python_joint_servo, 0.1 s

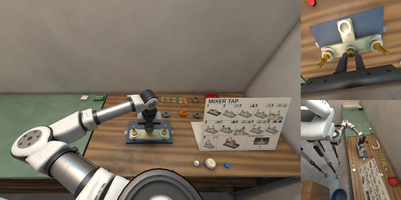R joints -82 88 91 135 92 91 115, 571 86 903, 0 0 -100, 20 -98 0, 22. Torso joints 652. Base. Head 11 45. Camera 250 16 1447, 70 14 -70, 20 -98 0
arm.servo_j([-1.431, 1.544, 1.580, 2.354, 1.598, 1.583, 2.015])
arm.gripper.move(0.022)
torso.move(0.652)
base.move(0.000, 0.000, 0.000)
head.move(0.197, 0.779)

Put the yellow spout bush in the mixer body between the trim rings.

arm.servo_j([-1.432, 1.533, 1.608, 2.354, 1.625, 1.570, 2.015])
arm.gripper.move(0.000)
head.move(0.200, 0.778)
